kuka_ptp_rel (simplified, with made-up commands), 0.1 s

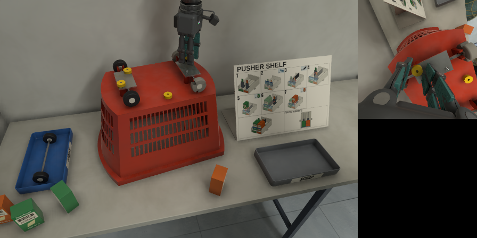R joints 128 13 25 64 -29 -71 -2, 945 -208 340, 0 0 -100, -31 95 0, 35. Torso joints 613. Base. Camera 473 375 746, 48 -55 -68, -75 -67 1

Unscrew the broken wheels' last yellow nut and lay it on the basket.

PTP_REL {A1 0.27, A2 -0.89, A3 -1.79, A4 -0.17, A5 2.08, A6 0.34, A7 11.35}
